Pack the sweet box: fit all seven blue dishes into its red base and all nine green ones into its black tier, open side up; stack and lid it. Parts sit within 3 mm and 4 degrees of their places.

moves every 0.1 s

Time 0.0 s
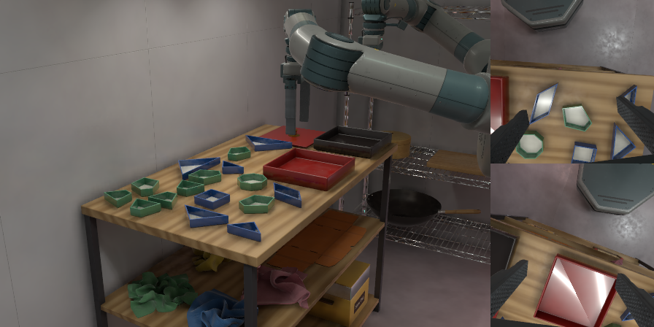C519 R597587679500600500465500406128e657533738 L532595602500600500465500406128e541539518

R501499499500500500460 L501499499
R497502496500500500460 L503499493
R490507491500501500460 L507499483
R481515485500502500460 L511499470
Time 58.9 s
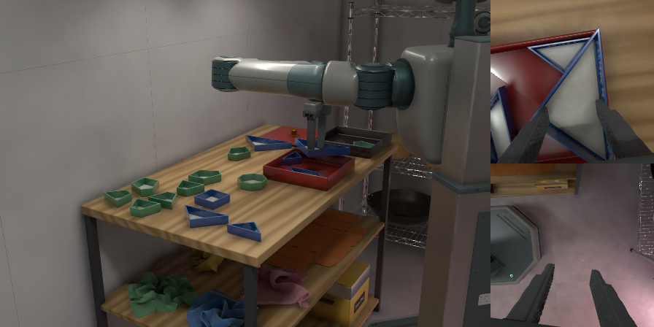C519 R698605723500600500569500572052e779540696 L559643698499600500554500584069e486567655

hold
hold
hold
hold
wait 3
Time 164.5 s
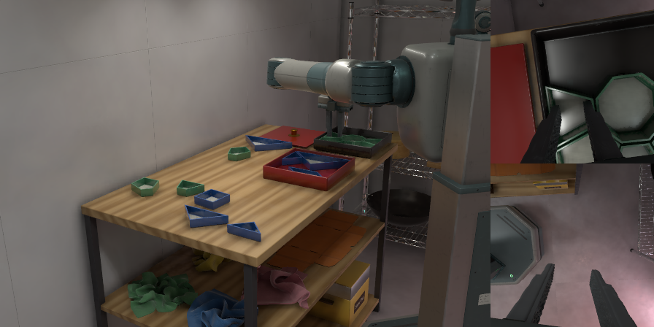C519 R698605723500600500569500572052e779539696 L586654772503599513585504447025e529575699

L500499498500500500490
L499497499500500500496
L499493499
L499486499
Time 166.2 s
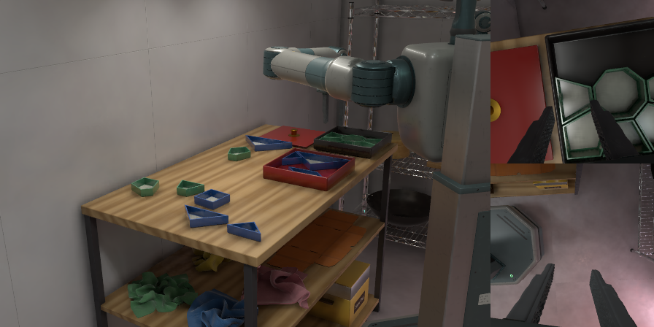C519 R698605723500600500569500572052e779539697 L583638770503599513585504447053e525566698

L458500468500503500500
L450500462499505500500e456499466
L446501459499506501500e454498461
L443501457498507501500e455498458
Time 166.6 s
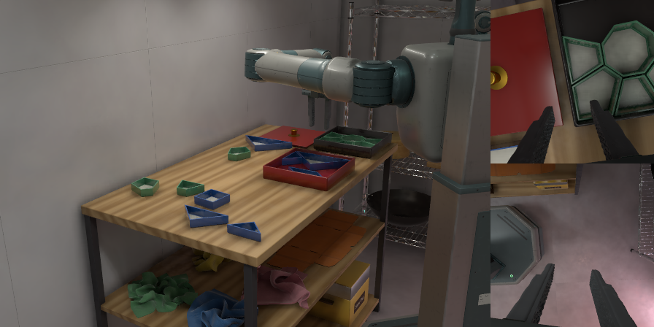C519 R698605722500600500569500572052e779539696 L567638758503599513582505443053e510566687

L442501455498508501500
L441500455498509501500
L441501455498509501500
L442500455498509502500
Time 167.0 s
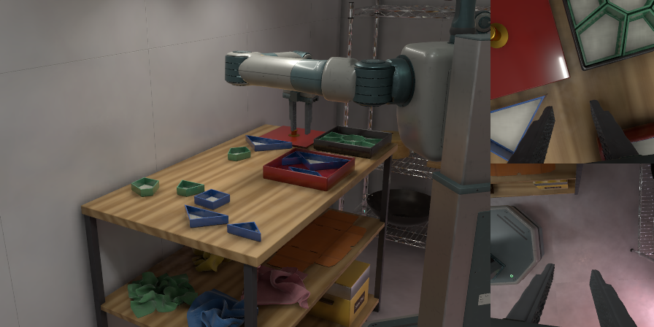C519 R698605722500600500569500572052e779539696 L547638744503599511576505435053e495566670

L442501455498508502500
L442501455498508502500
L442501456498509501500
Re499500501 L442501456498509501500e476499446
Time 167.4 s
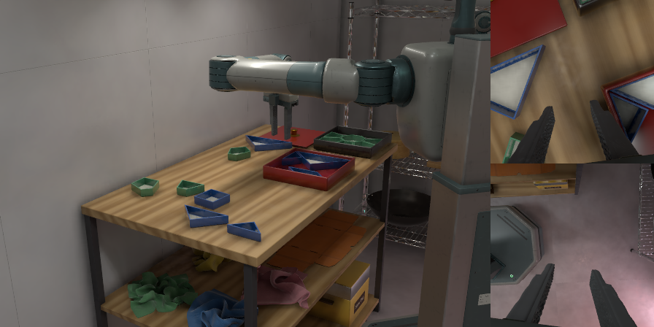C519 R698605722500600500569500572052e779539697 L527639729503600509569505427053e484567652

L442500456498509501500e479497444
L442500456498509501500
L442500456498508501500
L442501455498508501500
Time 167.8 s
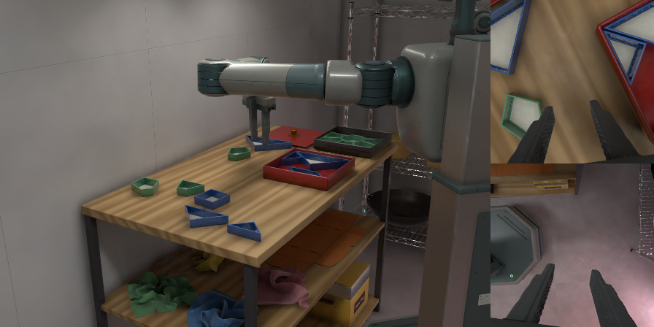C519 R698605722500600500569500572052e779539696 L508639715503600507561504421053e477566633

L442501455498508502500
L442500455498509502500
L443500456498509502500
L443500456498509501500
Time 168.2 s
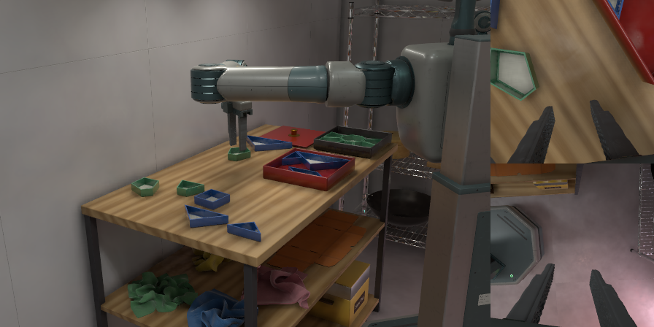C519 R698605722500600500569500572052e779539696 L488640701502600505552504415053e474567615

L443500456499509501500
L442500456499509501500
L442501456499508501500
L442501456498508501500
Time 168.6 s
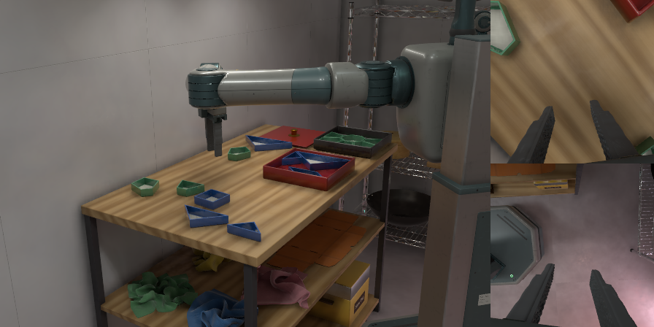C519 R698605722500600500569500572052e779539696 L469640687502600504543503410053e474568601

L443500456498508502500
L443500456498509502500
L443500455498509502500
L442500455498509501500
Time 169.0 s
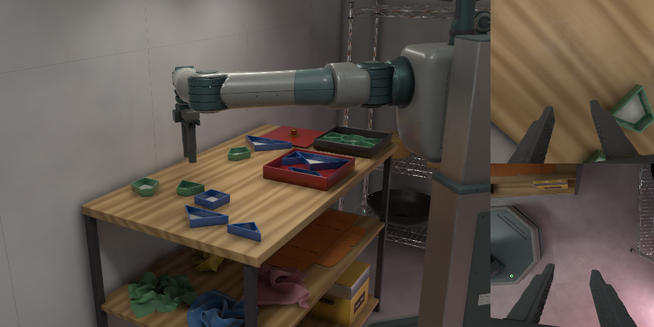C519 R698605722500600500569500572052e779539697 L452641675501600502535502406053e475568592

L443500456499508501500
L444500457499507501500
L447500459499506501500
L452500463
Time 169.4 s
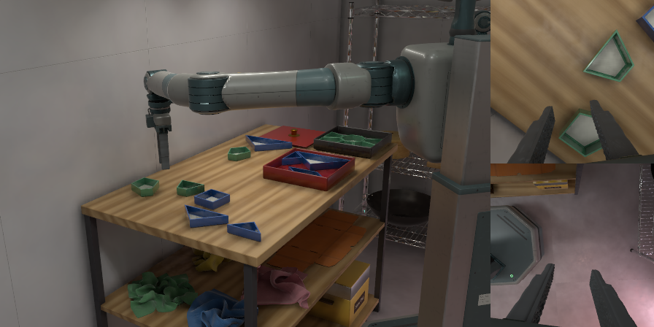C519 R698605722500600500569500572052e779539697 L430641659501600501526500403053e475568587

L459499468499503502500
L467499475
L475499481
L485499488
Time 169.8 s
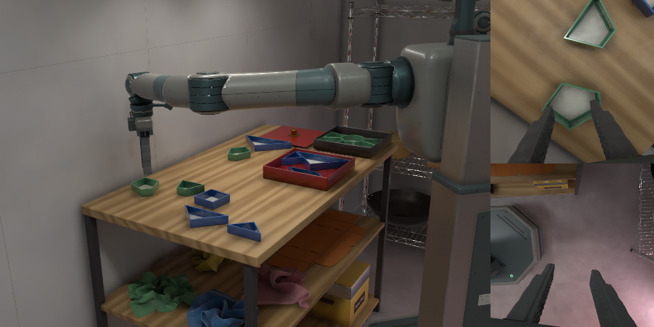C519 R698605722500600500569500572052e779539697 L419642651500600500524500403053e475568587

hold
hold
hold
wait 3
L502498500
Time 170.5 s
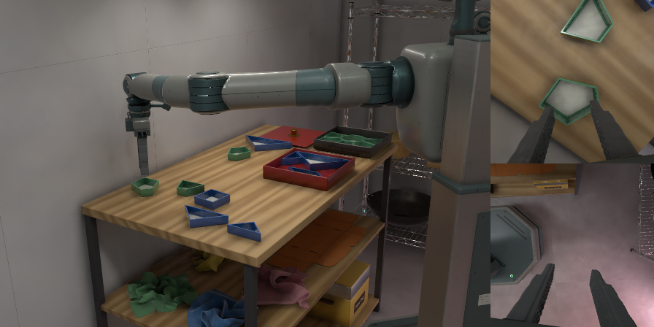C519 R698605722500600500569500572052e779539697 L418642650500600500524500403053e475568587

hold
L502498500
hold
hold
L502512500
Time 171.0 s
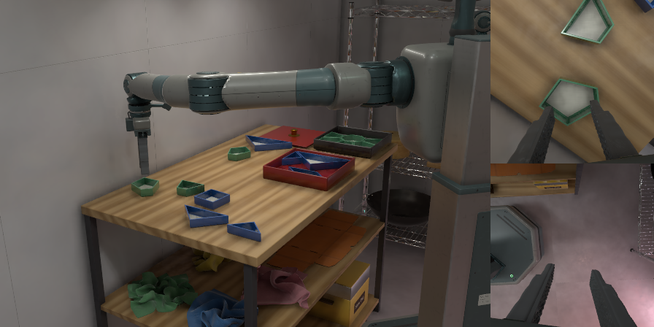C519 R698605722500600500569500572052e779539697 L418642650500600500524500403053e475568587

L502524500500500499500
L502533499
L501533499
L501527499
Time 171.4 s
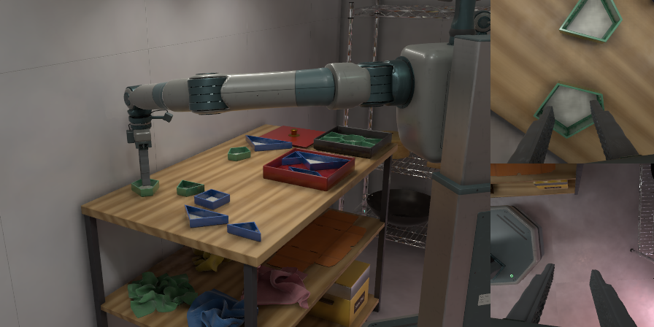C519 R698605722500600500569500572052e779539697 L419652651501600500524499403053e475569589

L501519499
L501512499
L501506500500500501522
L501503500
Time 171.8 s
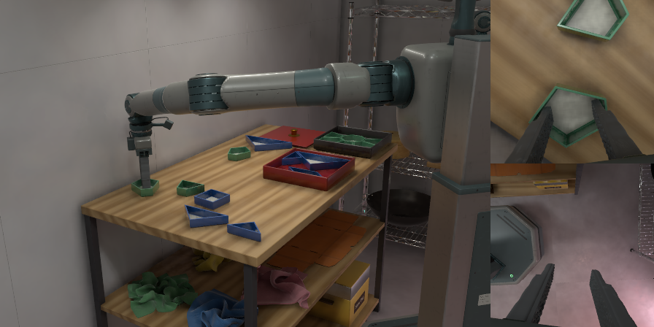C519 R698605722500600500569500572052e779539697 L419657650500600500524500403067e475569590

hold
L501500499
L501497499
L501487499
L501474499
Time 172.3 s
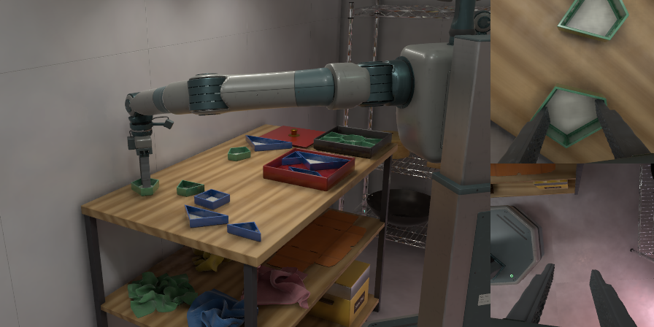C519 R698605722500600500569500572052e779539697 L418655650500600499524499403067e475569590

L506459503
L514451509
L531455523
L548465536
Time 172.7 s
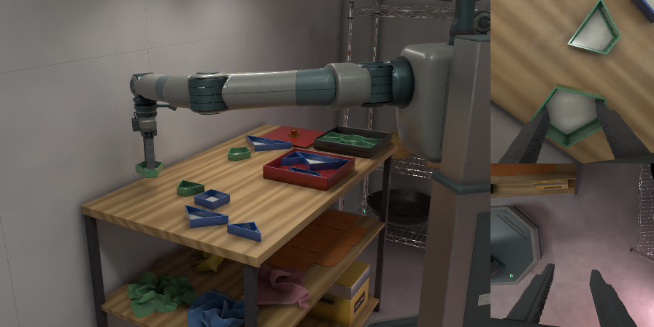C519 R698605722500600500569500572052e779539697 L424641655500600500524500403067e475568587

L563479547
L570489552
L574495555
L575497555
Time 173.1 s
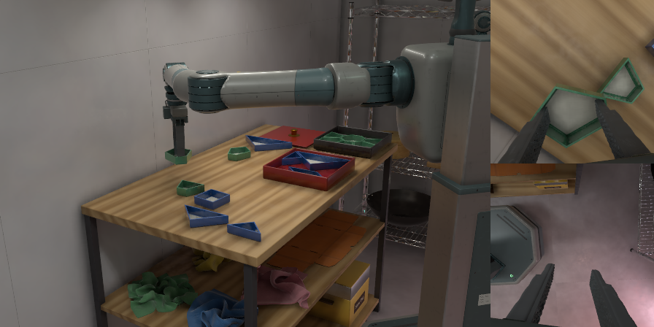C519 R698605722500600500569500572052e779539697 L447637672499600499524500403067e475568590

L575499555
Re499500501 L575499555501501499500e496502542
L575499556e497501548
L575498556
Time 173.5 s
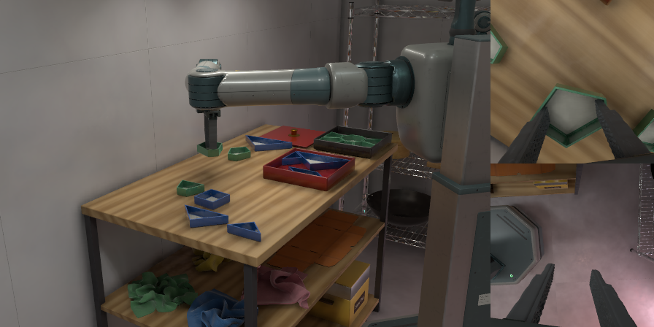C519 R698605722500600500569500572052e779539697 L471637690499600500524500403067e474569603

L574498555
L574499555
L574499555
L574499555e513503571
